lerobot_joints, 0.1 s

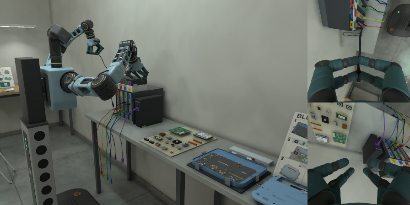R joints 139 90 -100 122 103 -91 -74, 418 -333 1121, 50 18 -85, -34 94 1, 36, tips 19 -26 111, 19 26 111, -19 18 131, -19 -19 131. L joints 147 43 -96 97 118 -111 61, 402 196 1242, 31 10 -95, -94 -10 -31, 0, tips 19 5 108, 19 -6 108, -19 -9 108, -19 9 107. Torso joints 634. Base. Camera -377 -1464 1324, 60 76 -24, 78 -62 -1
{"right_j1.pos": 138.6, "right_j2.pos": 89.8, "right_j3.pos": -100.2, "right_j4.pos": 122.0, "right_j5.pos": 103.2, "right_j6.pos": -91.1, "right_j7.pos": -73.8, "right_grip.pos": 33, "right_thumb_x.pos": 18.6, "right_thumb_y.pos": -26.2, "right_thumb_z.pos": 110.6, "right_index_x.pos": 18.6, "right_index_y.pos": 26.4, "right_index_z.pos": 110.7, "right_middle_x.pos": -18.6, "right_middle_y.pos": 18.0, "right_middle_z.pos": 130.8, "right_ring_x.pos": -18.6, "right_ring_y.pos": -18.7, "right_ring_z.pos": 131.4, "left_j1.pos": 146.7, "left_j2.pos": 43.3, "left_j3.pos": -96.5, "left_j4.pos": 97.3, "left_j5.pos": 117.7, "left_j6.pos": -110.6, "left_j7.pos": 61.4, "left_grip.pos": 0, "left_thumb_x.pos": 18.6, "left_thumb_y.pos": 5.5, "left_thumb_z.pos": 107.9, "left_index_x.pos": 18.6, "left_index_y.pos": -5.6, "left_index_z.pos": 107.7, "left_middle_x.pos": -18.6, "left_middle_y.pos": -9.1, "left_middle_z.pos": 107.6, "left_ring_x.pos": -18.6, "left_ring_y.pos": 8.9, "left_ring_z.pos": 107.3, "t1.pos": 633.6, "forward.pos": 0.0, "left.pos": 0.0, "turn_left.pos": 0.0}

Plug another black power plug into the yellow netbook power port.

{"right_j1.pos": 138.6, "right_j2.pos": 89.7, "right_j3.pos": -100.2, "right_j4.pos": 121.9, "right_j5.pos": 103.2, "right_j6.pos": -91.1, "right_j7.pos": -73.8, "right_grip.pos": 33, "right_thumb_x.pos": 18.5, "right_thumb_y.pos": -26.3, "right_thumb_z.pos": 110.6, "right_index_x.pos": 18.6, "right_index_y.pos": 26.6, "right_index_z.pos": 110.8, "right_middle_x.pos": -18.6, "right_middle_y.pos": 17.9, "right_middle_z.pos": 130.9, "right_ring_x.pos": -18.6, "right_ring_y.pos": -18.8, "right_ring_z.pos": 131.0, "left_j1.pos": 149.9, "left_j2.pos": 42.8, "left_j3.pos": -90.6, "left_j4.pos": 107.2, "left_j5.pos": 123.1, "left_j6.pos": -109.8, "left_j7.pos": 56.5, "left_grip.pos": 0, "left_thumb_x.pos": 18.6, "left_thumb_y.pos": -10.4, "left_thumb_z.pos": 91.9, "left_index_x.pos": 18.6, "left_index_y.pos": 16.2, "left_index_z.pos": 83.7, "left_middle_x.pos": -18.6, "left_middle_y.pos": 12.9, "left_middle_z.pos": 83.7, "left_ring_x.pos": -18.6, "left_ring_y.pos": -12.2, "left_ring_z.pos": 84.2, "t1.pos": 633.3, "forward.pos": 0.1, "left.pos": 0.0, "turn_left.pos": 0.0}
